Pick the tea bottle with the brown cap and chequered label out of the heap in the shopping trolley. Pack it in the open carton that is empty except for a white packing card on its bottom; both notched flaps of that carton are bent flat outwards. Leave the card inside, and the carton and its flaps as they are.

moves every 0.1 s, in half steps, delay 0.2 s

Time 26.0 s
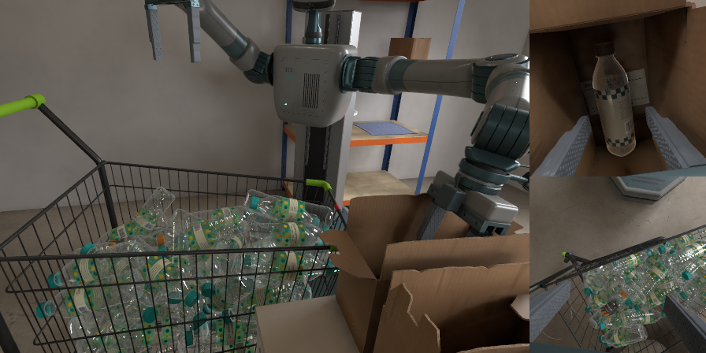C524 R449513463500600500583500444128e436461546 L580590362478597497512500401076e639516437

L499366502e480448501
L501370503e476448500
L499376504
L499392504
L498412503
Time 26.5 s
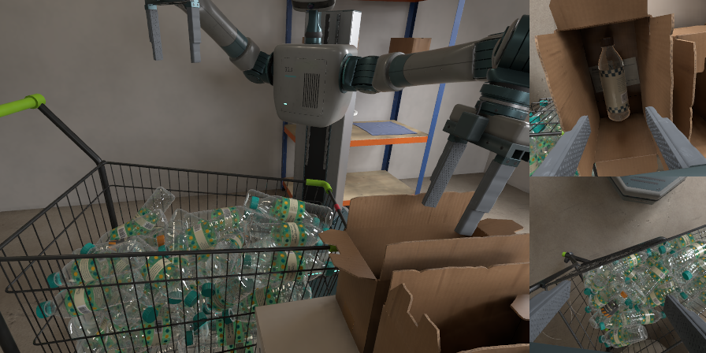C524 R449513463500600500583500444128e436461546 L580562362478597498512500401076e637505437

L498444503
L501472503
hold
hold
hold
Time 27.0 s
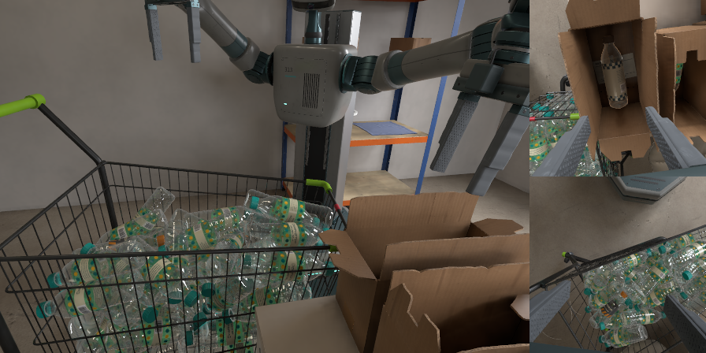C524 R449513463500600500583500444128e436461546 L580550362478598498512501401076e634500438

hold
hold
hold
L499498504
hold
